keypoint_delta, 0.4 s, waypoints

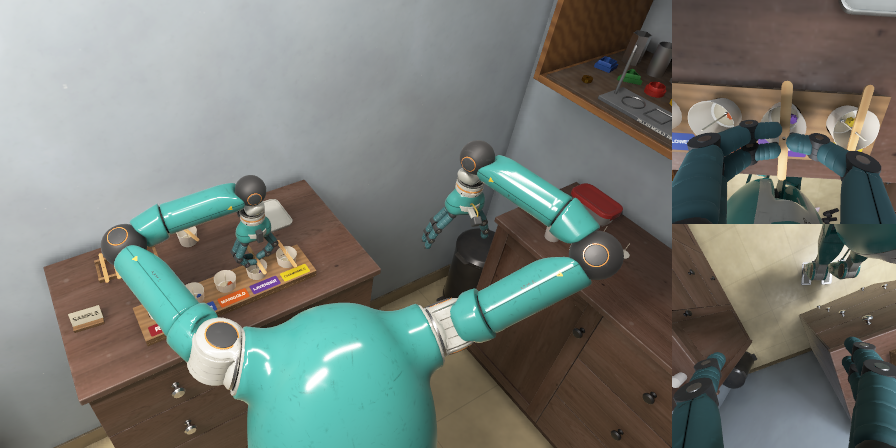R 320 890 905, 0 100 0, -98 0 -19, 126, tips 0 -75 146, 12 74 147, -12 74 147. L -171 1029 940, -1 100 -1, 86 2 52, 4, tips 0 11 129, 12 -10 131, -12 -10 131. Base. Camera 1099, 2 69 73, 100 -4 0

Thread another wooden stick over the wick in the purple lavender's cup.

R500500500 L499504500497500497505500502t500498499i500502499m500501499
